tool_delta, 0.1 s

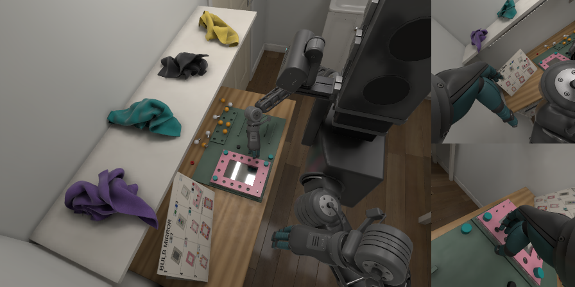R 87 1168 683, -1 100 0, -6 0 -100, 39, tips 15 19 124, 24 74 125, 6 74 126, -10 40 66. L 140 675 120, 0 100 0, 93 0 -36, 96, tips 15 12 123, 21 -106 124, 4 -106 125, -13 -107 122. Base. Camera 1250, -9 84 54, 99 11 0

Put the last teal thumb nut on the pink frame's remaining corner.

R518502504500500466501t500499500i499500500m500500500r500500500 L500500500
